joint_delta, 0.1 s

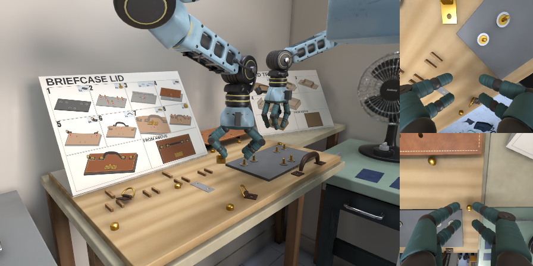R joints 69 48 -101 110 -113 71 -23, 394 -171 94, 0 0 -100, 0 -100 0, 20, tips 19 -18 131, 19 18 131, -19 18 131, -19 -18 131. L joints 71 47 -115 124 -124 71 -49, 298 156 73, -2 5 -100, -72 -70 -2, 38, tips 18 26 111, 19 -28 114, -19 -28 112, -19 28 113. Torso joints 834. Base. Camera -135 660 314, 72 -64 -26, -67 -75 -1

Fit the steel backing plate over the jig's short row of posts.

R500500500500500500500501t500499500i500500500m500500500r500500500 L472565503515469481606488t500495498i500507496m500505497r500493496 B500500500
